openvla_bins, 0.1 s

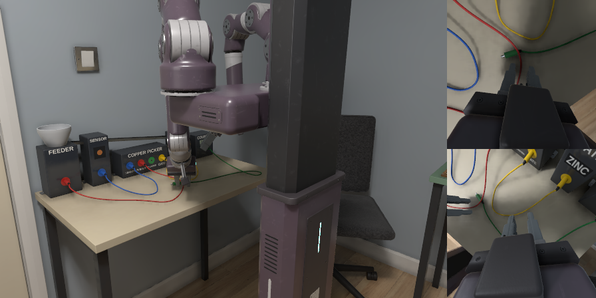R -78 -13 1352, -56 81 18, -7 -26 96, 27. L -145 119 1191, -4 64 77, 100 -1 5, 27. Base. Camera 455, 0 -96 -26

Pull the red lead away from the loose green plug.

126 131 118 128 115 124 72 128 130 129 128 128 127 72 128 128 128
